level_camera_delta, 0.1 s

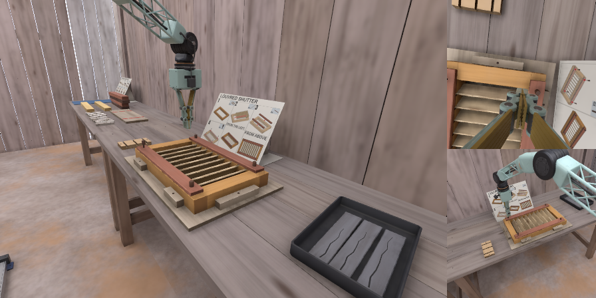R -162 253 1024, 1 100 1, 79 -1 61, 0. Camera 388, 1 34 94, 100 -3 0

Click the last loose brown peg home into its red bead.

R461495469499500501501
